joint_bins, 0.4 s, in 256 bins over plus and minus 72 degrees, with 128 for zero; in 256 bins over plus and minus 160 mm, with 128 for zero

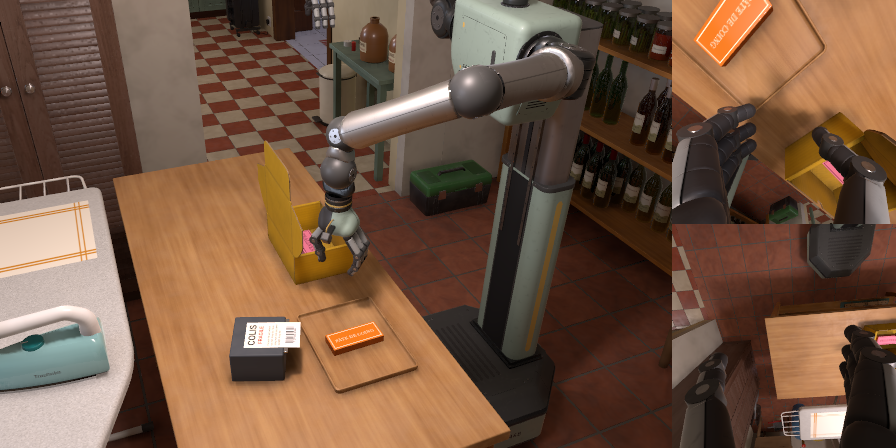R joints 4 140 -6 103 -76 49 14, 381 -520 471, 0 0 -100, 0 100 0, 126, tips 0 -75 145, 23 74 147, 0 74 147, -23 74 147. L joints 101 27 -126 80 -61 15 -81, 605 219 125, -1 0 -100, 71 -70 0, 63, tips 0 41 145, 23 -40 146, 0 -39 147, -23 -39 147. Torso joints 816. Base. Camera 1057 1325 998, -31 -78 -54, -93 37 0

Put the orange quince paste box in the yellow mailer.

128 129 128 127 128 129 127 255 128 128 128 128 128 128 128 128 128 128 128 128 126 136 128 119 126 130 83 129 128 128 128 128 128 128 128 128 128 128 128 128 125 128 128 128
